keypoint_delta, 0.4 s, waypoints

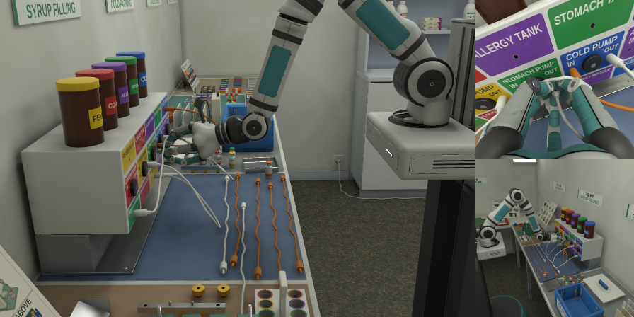R -196 394 1222, -94 29 15, 33 90 27, 8, tips 0 -9 145, 10 -4 146, 9 10 146, -9 11 146, -11 -4 146. Base. Camera 1375, -1 33 94, 100 2 0

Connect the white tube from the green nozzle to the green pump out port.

R498500502495488496504513503t500523483i468511472m478472471r521472473l534512471 B500500500
